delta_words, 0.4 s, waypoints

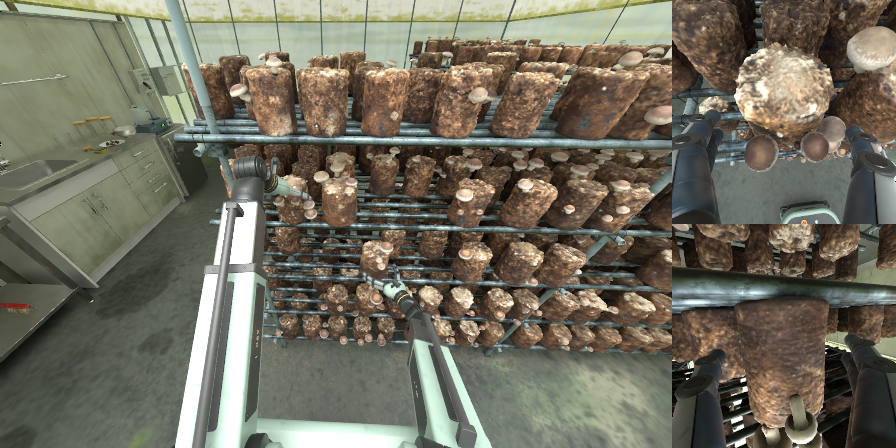R 194 786 637, -37 16 92, -93 0 -37, 126, tips 0 -75 146, 12 74 147, -12 74 147. L -166 403 649, 13 71 69, 98 0 -18, 126, tips 0 77 144, 12 -76 145, -12 -76 145. Camera 1697, 0 63 78, 100 0 0

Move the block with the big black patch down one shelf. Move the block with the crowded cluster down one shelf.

R left 18 down 2 away 45 tipaway 1 tipleft 1i500500500m500500500 L right 11 down 5 away 55 tipaway 0t500500500i500500500m500500500
